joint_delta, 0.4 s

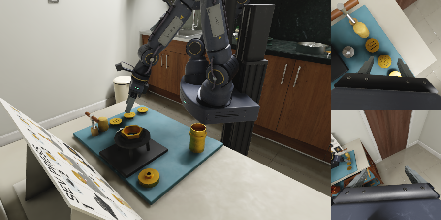R joints 23 -47 -3 132 27 52 125, 288 -263 1081, 78 27 -57, 26 -96 -10, 110. L joints -43 26 -51 122 9 16 165, 455 223 850, 40 -2 -92, -4 -100 0, 68. Torso joints 425. Base. Camera 413 1025 1248, -12 -87 -47, -99 14 0

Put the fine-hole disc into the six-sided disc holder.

L507501506505502488496500 B500500500
